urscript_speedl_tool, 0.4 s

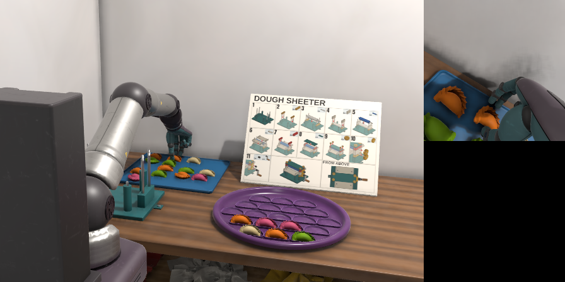R -116 525 1600, 0 100 0, 30 0 96, 40, tips 15 20 124, 24 75 125, 7 74 126, -10 40 66, -21 39 60. Base. Camera 547, 1 28 96, 100 -3 0

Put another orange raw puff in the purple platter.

speedl(in_tool([0.000, 0.000, 0.000, 0.00, 0.00, 0.00]), a=5)
rq_move(176)
set_thumb([0.000, 0.012, 0.000])
set_index([-0.002, -0.013, 0.000])
set_middle([0.000, -0.015, 0.000])
set_ring([0.000, 0.000, 0.000])
set_little([0.000, 0.000, 0.000])
set_base([0.000, 0.000, 0.000])
